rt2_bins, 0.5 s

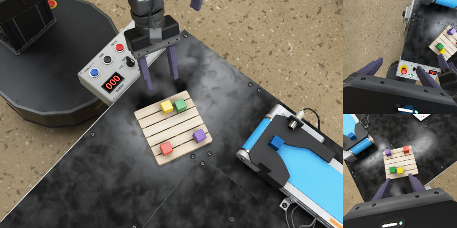R 597 -52 105, 43 -20 -88, -41 -91 1, 57. L 564 164 206, 0 0 -100, 0 -100 0, 110. Camera 797 -366 923, -14 30 -94, 77 63 8

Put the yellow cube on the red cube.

0 132 128 123 126 124 125 122 128 128 128 128 128 128 0
